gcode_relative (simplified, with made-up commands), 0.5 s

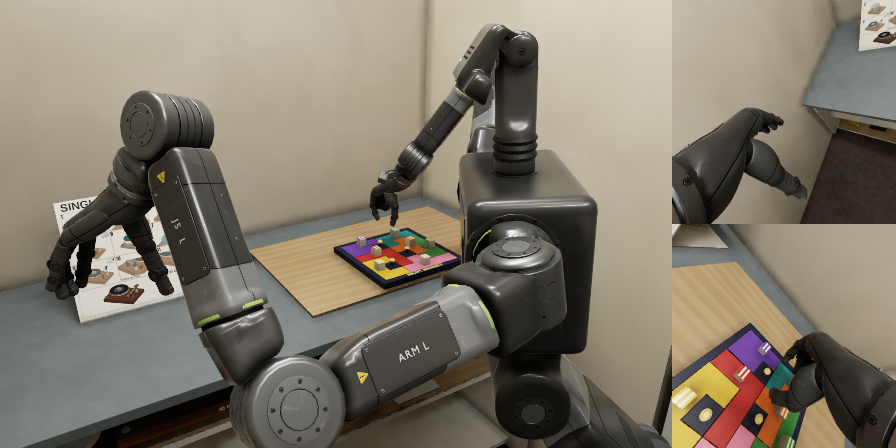R 267 -560 129, -3 -5 -100, 77 -63 1, 28, tips 15 17 124, 15 77 125, 7 43 73, -10 41 65, -22 39 59. L 514 313 381, 0 0 -100, -100 0 0, 96, tips 15 12 123, 21 -106 124, 4 -106 125, -13 -107 122, -28 -104 102. Base. Camera 145 824 680, 17 -91 -38, -98 -17 -4

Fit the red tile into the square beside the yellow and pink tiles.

T1 G91 G1 X-32.5 Y-40.8 Z43.5 A2.6 B-1.4 C14.3 S28.3
T1 M100 (little) 0.0 0.3 1.1
T2 G91 G1 X-1.0 Y-0.4 Z0.5
